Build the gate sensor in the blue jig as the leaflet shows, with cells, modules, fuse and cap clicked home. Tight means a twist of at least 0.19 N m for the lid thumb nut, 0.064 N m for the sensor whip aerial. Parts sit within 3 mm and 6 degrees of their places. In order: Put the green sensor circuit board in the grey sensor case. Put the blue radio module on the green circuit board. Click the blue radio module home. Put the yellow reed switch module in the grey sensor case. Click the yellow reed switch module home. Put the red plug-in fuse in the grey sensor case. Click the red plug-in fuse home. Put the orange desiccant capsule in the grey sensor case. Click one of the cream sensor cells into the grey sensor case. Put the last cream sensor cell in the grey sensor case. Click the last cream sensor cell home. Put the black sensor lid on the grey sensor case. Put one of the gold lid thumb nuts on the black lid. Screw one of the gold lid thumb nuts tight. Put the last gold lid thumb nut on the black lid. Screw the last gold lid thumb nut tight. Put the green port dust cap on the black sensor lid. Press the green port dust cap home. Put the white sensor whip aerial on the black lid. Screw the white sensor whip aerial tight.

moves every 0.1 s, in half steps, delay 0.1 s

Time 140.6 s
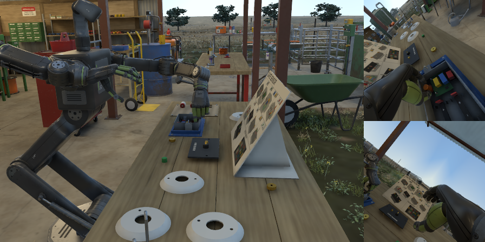C517 R455556519570571511570430510070t515505625i521589626m504589625r488590622l473591608e335518524 L515610599498600499507501600010t516470624i516436625m507456567r490459558l478460554e479560684

Lr500500503l501501504
Lm499500505r500500502l501501504
Lr500500502l500500502
L501494502m500500502r500500502l500500502
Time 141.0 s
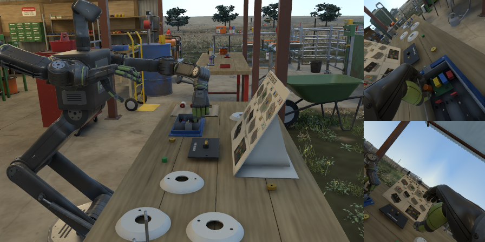C517 R455556519570571511570430510070t515505625i521589626m504589625r488590622l473591608e335518524 L515610599498600499507501600010t516471624i516436625m506457572r490460563l479461558e479560684

L501474502i499500500r500500502e503478498
L500452503m500500501r500500502
L498440504r500500502
L498442501
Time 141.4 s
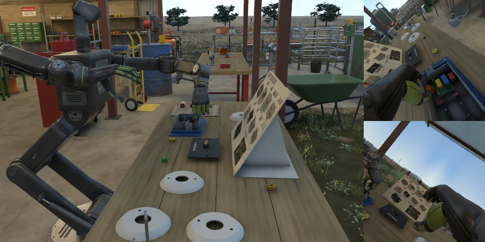C517 R455556519570571511570430511070t515505625i521589626m504589625r488590622l473591608e335519524 L515605599498600499507501600010t515471624i515435625m507457574r490460565l479461560e480557684

L500464500
L500488503501500502500
L500498503
hold
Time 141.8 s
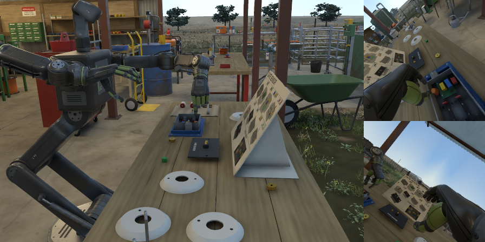C517 R455556519570571511570430510070t515505625i521589626m504589625r488590622l473591608e335518524 L515597599498600499507501600010t515471624i515435625m506457574r490460566l479461560e480553684

hold
Lt499505501i500494501m500500504
Lt499517502i500480502m499497520
Lt499531501i505468501m498477542
Lt500535498i505469498m499445545
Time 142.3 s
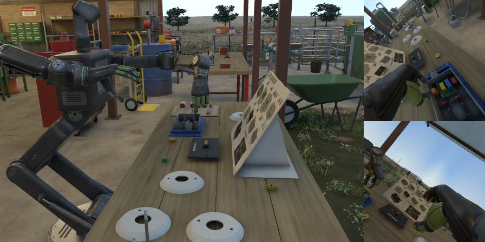C517 R455556519570571511570430510070t515505625i521589626m504589625r488590622l473591608e335519524 L515597599498600499507501600026t515481626i515423627m506457586r490460566l479461560e480553684

Lt501526497i505478497m500446530
Li505490497m502459509
Lm502482500
hold
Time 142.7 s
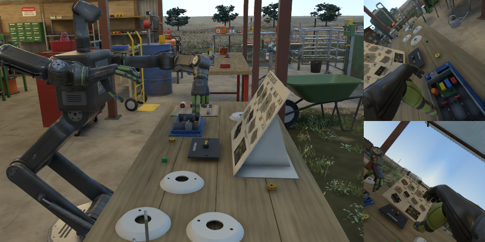C517 R455556519570571511570430510070t515505625i521589626m504589625r488590622l473591608e335519524 L515597599498600499507501600096t515511623i522396624m506399625r490460566l479461560e480553684

Li501499500
hold
hold
L500476507501486502500t499484501i500512501m500513500
